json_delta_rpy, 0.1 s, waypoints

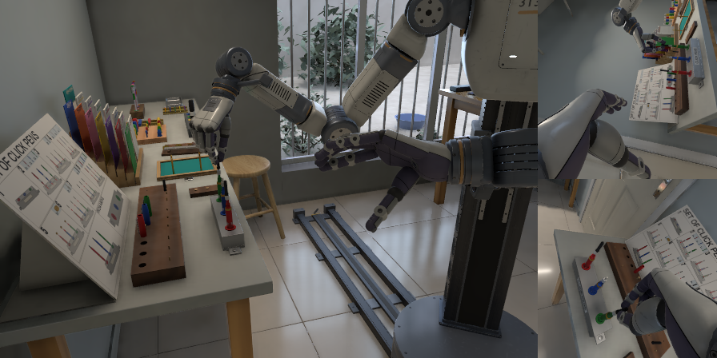R 328 -644 143, 0 -1 -100, 98 -19 0, 0, tips 15 37 124, 16 55 125, 6 44 69, -10 41 61, -21 40 55. L 563 -298 208, 48 -71 -52, 51 71 -49, 96, tips 15 12 123, 21 -106 124, 4 -106 125, -13 -107 122, -28 -104 102. Base. Camera 1085 -207 453, -85 -35 -39, -36 93 -4

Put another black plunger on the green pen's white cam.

{"right": {"position": {"x": 0.0, "y": -0.2, "z": -4.7}, "rotation": {"roll": 0.3, "pitch": 0.0, "yaw": -0.8}, "thumb": {"thumb_x": -0.2, "thumb_y": 2.5, "thumb_z": -1.4}, "index": {"index_x": -0.1, "index_y": -2.4, "index_z": -0.8}, "middle": {"middle_x": 0.0, "middle_y": -0.3, "middle_z": 1.0}, "ring": {"ring_x": -0.1, "ring_y": -0.8, "ring_z": 0.7}, "little": {"little_x": 0.4, "little_y": 0.0, "little_z": -0.2}}, "left": {"position": {"x": -0.3, "y": -0.6, "z": 0.0}, "rotation": {"roll": 0.3, "pitch": 0.5, "yaw": -0.1}}, "base": {"forward": 0.1, "left": 0.1, "turn_left": 0.0}}
